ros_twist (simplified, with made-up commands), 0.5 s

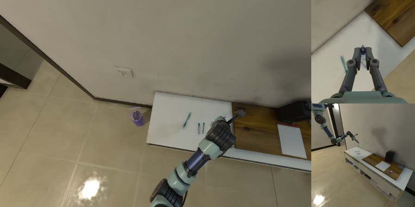R 448 -300 264, 50 -42 -75, -65 -76 0, 10. Base. Camera 255 10 865, 36 6 -93, 16 -99 0

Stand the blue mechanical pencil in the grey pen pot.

twist: {linear: {x: 0.000, y: 0.000, z: 0.000}, angular: {x: 0.00, y: 0.00, z: 0.00}}
gripper: {position: 0.000}
cmd_vel: {linear: {x: 0.016, y: -0.134}, angular: {z: 0.000}}
